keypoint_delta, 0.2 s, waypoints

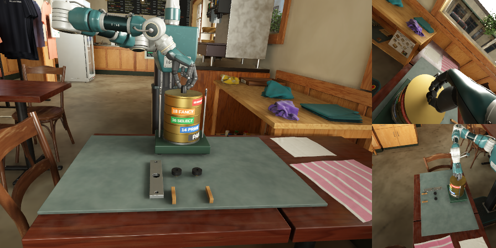R -1 154 889, 3 100 0, 99 -3 12, 12, tips 15 34 124, 23 59 125, 5 64 125, -10 43 56, -22 41 51. Base. Camera 412, 2 33 95, 100 -6 0

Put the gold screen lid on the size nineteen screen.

R500502500504499501495499500t500499500i500501500m500501500r500499500l501499501
